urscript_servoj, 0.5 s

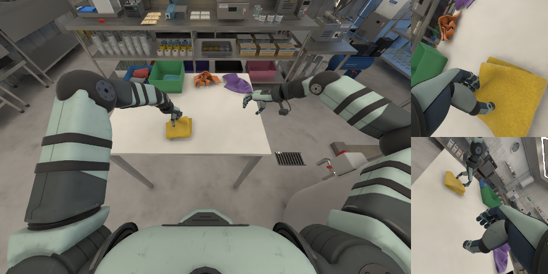R joints 105 53 76 85 42 -26 -102, 579 -209 964, 9 15 -98, 52 84 18, 50, tips 13 8 104, 18 70 105, 3 71 105, -11 71 102. L joints 117 5 15 76 10 -19 -21, 609 160 839, -24 6 -97, -94 24 25, 45, tips 13 -11 104, 18 -68 105, 3 -69 105, -10 -69 102. Torso joints 691. Base. Head 0 56. Camera 127 -1 1412, 56 0 -83, 0 -100 0
servoj([1.8388, 0.9241, 1.3252, 1.4834, 0.7388, -0.4561, -1.7835]) # right
rq_move(96) # right
set_thumb([0.013, 0.008, 0.104]) # right
set_index([0.018, 0.070, 0.105]) # right
set_middle([0.003, 0.071, 0.105]) # right
set_ring([-0.011, 0.071, 0.102]) # right
servoj([2.0396, 0.0945, 0.2569, 1.3321, 0.1799, -0.3248, -0.3589]) # left
rq_move(113) # left
set_thumb([0.013, -0.011, 0.104]) # left
set_index([0.018, -0.068, 0.105]) # left
set_middle([0.003, -0.069, 0.105]) # left
set_ring([-0.010, -0.069, 0.102]) # left
set_torso([0.691])
set_base([0.000, 0.000, 0.0000])
set_head([0.0000, 0.9778])

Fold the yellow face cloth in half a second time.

set_thumb([0.013, 0.007, 0.104]) # right
set_index([0.017, 0.071, 0.105]) # right
set_middle([0.004, 0.071, 0.105]) # right
set_ring([-0.010, 0.071, 0.102]) # right
servoj([2.0509, 0.1157, 0.2546, 1.3604, 0.2148, -0.2960, -0.2986]) # left
rq_move(114) # left
set_middle([0.003, -0.068, 0.105]) # left
set_base([0.000, 0.000, 0.0001])
